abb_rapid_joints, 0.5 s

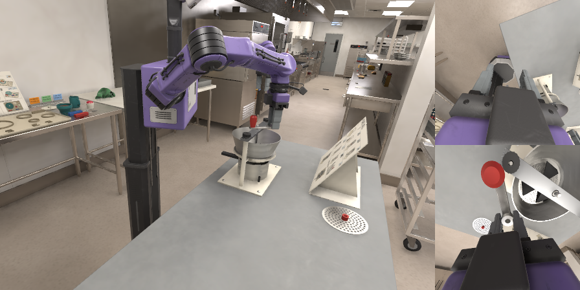R joints 137 42 52 107 92 95 6, 475 -189 285, 1 -1 -100, -27 96 -1, 25. L joints 141 69 53 98 66 122 -159, 474 394 323, 0 0 -100, 62 -78 0, 60. Torso joints 790. Base. Camera 323 -1113 567, -5 92 -38, 99 8 6
T_ROB_R: MoveAbsJ [137.2,42.2,51.8,106.8,92.0,95.0,5.9], vmax, fine, tool0;
T_ROB_R: g_MoveTo 25.4;
T_ROB_L: MoveAbsJ [141.0,68.9,52.6,98.4,65.8,122.2,-158.7], vmax, fine, tool0;
T_ROB_L: g_MoveTo 59.8;
Set_torso [789.6];
Set_base [0.0,0.0,0.0];

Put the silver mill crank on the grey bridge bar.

T_ROB_R: MoveAbsJ [133.2,30.8,62.7,109.1,96.5,92.4,-26.6], vmax, fine, tool0;
T_ROB_R: g_MoveTo 0.0;
T_ROB_L: MoveAbsJ [141.0,68.9,52.7,98.5,65.9,122.3,-158.6], vmax, fine, tool0;
